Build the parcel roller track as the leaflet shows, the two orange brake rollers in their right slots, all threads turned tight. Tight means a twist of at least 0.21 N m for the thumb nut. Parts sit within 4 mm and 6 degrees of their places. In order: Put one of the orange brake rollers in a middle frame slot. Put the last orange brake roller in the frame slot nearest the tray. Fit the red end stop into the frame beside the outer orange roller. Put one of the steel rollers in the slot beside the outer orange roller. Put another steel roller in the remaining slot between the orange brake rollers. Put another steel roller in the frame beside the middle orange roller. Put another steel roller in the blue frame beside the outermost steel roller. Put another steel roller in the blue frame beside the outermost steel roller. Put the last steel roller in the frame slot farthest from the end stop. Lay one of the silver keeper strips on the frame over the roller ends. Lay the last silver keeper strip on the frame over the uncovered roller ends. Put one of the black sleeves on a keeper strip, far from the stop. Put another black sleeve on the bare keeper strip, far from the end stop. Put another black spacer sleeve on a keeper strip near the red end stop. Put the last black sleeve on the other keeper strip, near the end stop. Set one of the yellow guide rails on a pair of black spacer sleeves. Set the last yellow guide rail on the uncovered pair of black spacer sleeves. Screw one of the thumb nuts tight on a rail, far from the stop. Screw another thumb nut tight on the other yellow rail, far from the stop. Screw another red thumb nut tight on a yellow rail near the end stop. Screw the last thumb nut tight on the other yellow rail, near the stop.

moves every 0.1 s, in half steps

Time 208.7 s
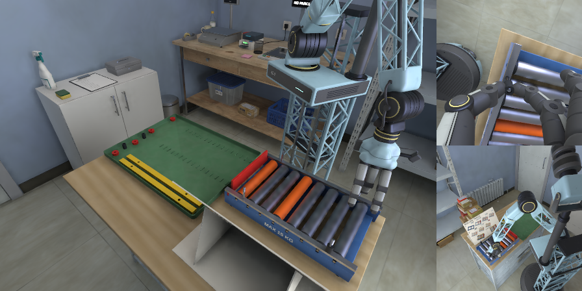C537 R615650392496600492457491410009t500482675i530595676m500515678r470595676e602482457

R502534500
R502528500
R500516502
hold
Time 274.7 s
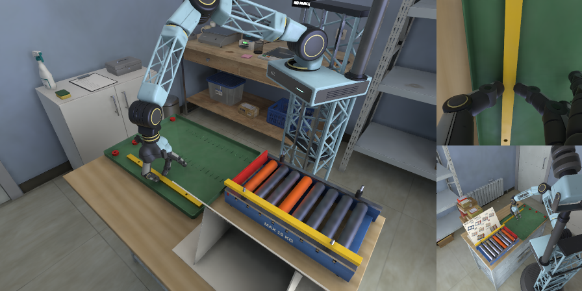C537 R439672430502600503563497577015t500479675i530605671m500518677r470603673e482533511

R500458500i500493504r500498501
R502444500i500496502m500476490r500495502
R500424500
R506404500
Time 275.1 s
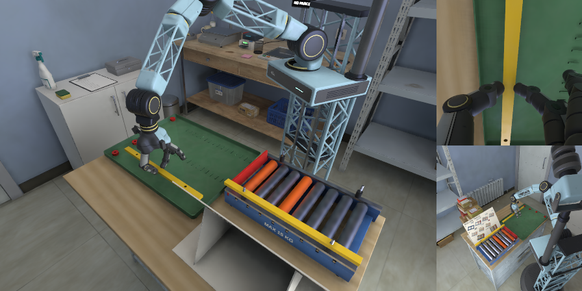C537 R439660430502600502563497577015t500479675i530598675m500518677r470599675e484525513

R519388499i500498500r500496502
R545396493
R585428489i500497501
R615462484
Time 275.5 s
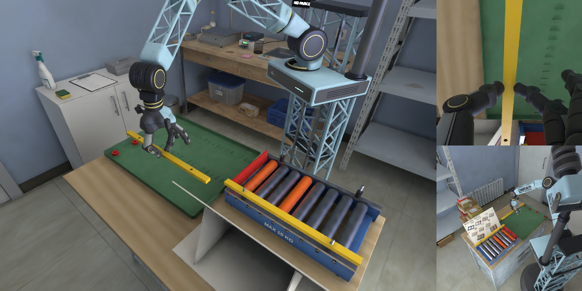C537 R450639429502600502564497577015t500479675i530596675m500518678r470595676e492509516

R628484483500502498500
R630496483
R630500483e534462480
R632500482
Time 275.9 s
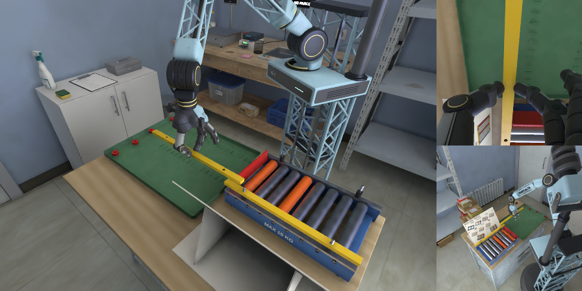C537 R478637425502600502564497577015t500479675i530595676m500518678r470595677e501498513

R632498484
R632498484
R631498481
R631500481
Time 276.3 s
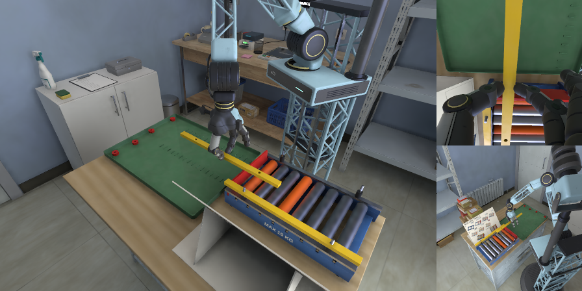C537 R506637422502600502564497577015t500479675i530595676m500518678r470595677e511490505

R630500483
R630498483500502498500
R628498483
R630498483
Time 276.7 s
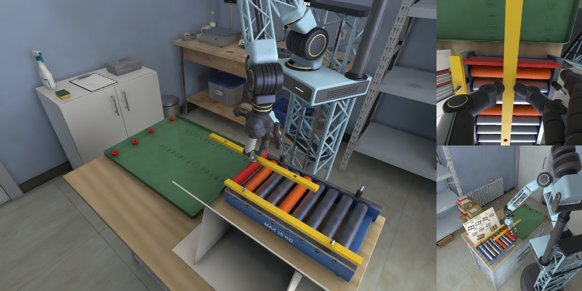C537 R535637418502600502565497576015t500479675i530595676m500518678r470595677e522485496

R630498483
R630498483
R628500483
R619500485
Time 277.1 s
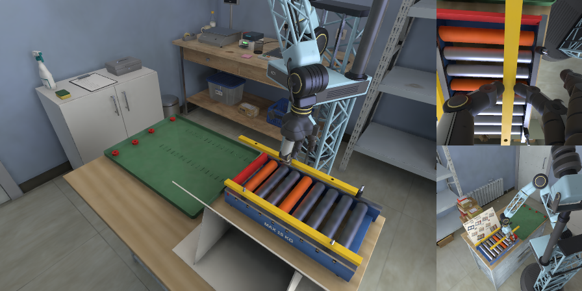C537 R560637415502600503565497576015t500479675i530595676m500518678r470595677e534482484

R604500487
R583504490
R558512492
R534512496
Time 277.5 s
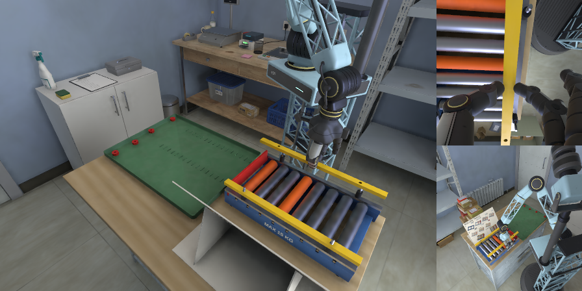C537 R582639412502600503565497576015t500479675i530595676m500518678r470595677e543482476

R515506500
hold
hold
hold
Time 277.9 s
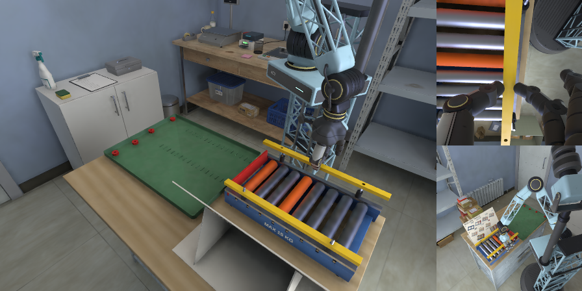C537 R584640412502600503565496576015t500479675i530595676m500518678r470595677e544483475

R508504508
R515508516500500498500
R518508519
R516508517500500498500
